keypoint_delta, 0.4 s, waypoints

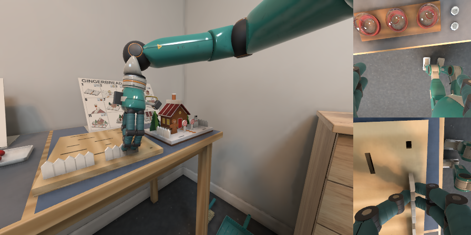R -129 126 297, -11 98 -17, 63 -6 -78, 0, tips 0 -8 145, 12 9 146, -12 9 146. L -416 -126 -57, 0 100 0, 83 0 56, 126, tips 0 75 145, 12 -74 147, -12 -74 147. Base. Head -34 10. Camera 171, 0 18 98, 100 0 0

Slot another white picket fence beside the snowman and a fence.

R500483500t500526483i500479489m500479489 B500500500 E499501
